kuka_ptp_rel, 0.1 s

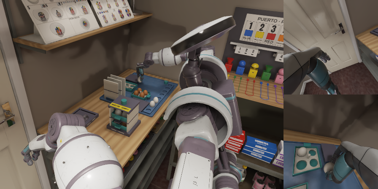R joints -34 84 44 95 51 -55 65, 572 -793 101, 0 0 -100, 66 -75 0, 20, tips 22 28 153, 23 83 155, 9 55 78. L joints 84 94 -53 133 70 -65 45, 547 417 305, 1 0 -100, -100 -1 -1, 119, tips 22 14 152, 30 -130 154, 6 -130 154. Torso joints 470. Base. Camera 99 837 931, 23 -83 -51, -95 -29 5

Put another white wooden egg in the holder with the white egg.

R: PTP_REL {A1 -0.14, A2 2.28, A3 -0.95, A4 -0.65, A5 0.60, A6 0.44, A7 1.77}
R: GRIP(5.0)
L: PTP_REL {A1 0.02, A2 0.05, A3 0.01, A4 0.06, A5 0.01, A6 0.01, A7 0.03}
